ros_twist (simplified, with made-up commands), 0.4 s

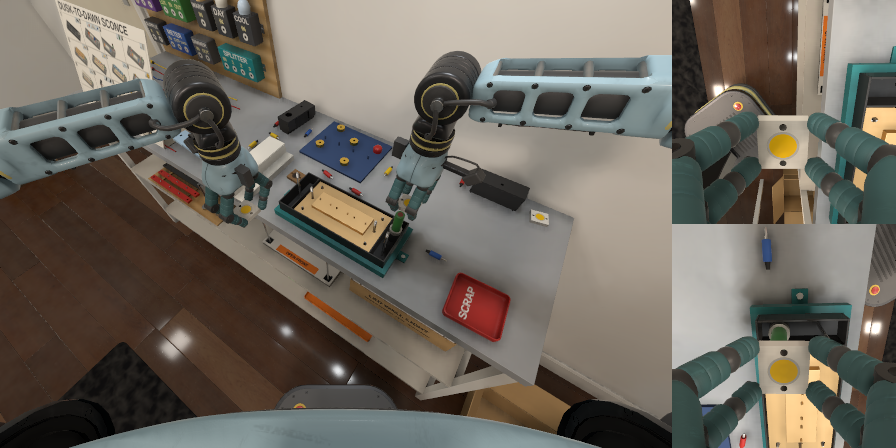R 462 -141 956, 0 0 -100, -82 58 0, 32, tips 19 -24 130, 19 24 130, -19 24 130, -19 -24 131. L 450 171 953, 0 0 -100, 81 -58 0, 32, tips 18 23 131, 19 -25 131, -19 -25 131, -19 24 131. Base. Head 0 55. Camera 126 -1 1365, 57 0 -82, 0 -100 0

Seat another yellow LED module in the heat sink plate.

right_twist: {linear: {x: 0.056, y: 0.163, z: -0.089}, angular: {x: 0.00, y: -0.01, z: 0.02}}
right_gripper: {position: 0.017}
right_thumb: {thumb_x: 0.000, thumb_y: 0.000, thumb_z: 0.000}
right_index: {index_x: 0.000, index_y: 0.000, index_z: 0.000}
right_middle: {middle_x: 0.000, middle_y: 0.000, middle_z: 0.000}
right_ring: {ring_x: 0.000, ring_y: 0.000, ring_z: 0.000}
left_twist: {linear: {x: 0.001, y: 0.002, z: -0.001}, angular: {x: 0.00, y: 0.00, z: 0.00}}
left_gripper: {position: 0.017}
left_thumb: {thumb_x: 0.000, thumb_y: 0.000, thumb_z: 0.000}
left_index: {index_x: 0.000, index_y: 0.000, index_z: 0.000}
left_middle: {middle_x: 0.000, middle_y: 0.000, middle_z: 0.000}
left_ring: {ring_x: 0.000, ring_y: 0.000, ring_z: 0.000}
cmd_vel: {linear: {x: 0.000, y: 0.000}, angular: {z: 0.000}}
head: {pan: 0.00, tilt: 0.00}
